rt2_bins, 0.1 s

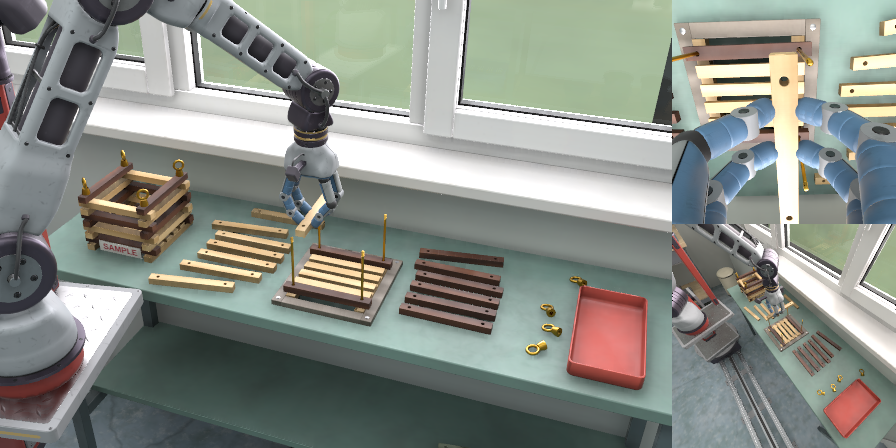R 702 353 880, 0 1 -100, -98 20 1, 12, tips 19 -13 146, 18 16 146, -18 16 146, -18 -12 145. Base. Camera 932 -828 1584, -13 85 -52, 99 16 0

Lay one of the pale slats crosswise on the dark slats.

0 123 127 128 126 128 126 254 128 128 128 128 128 128 128 128 128 128 128 128 128 128 128
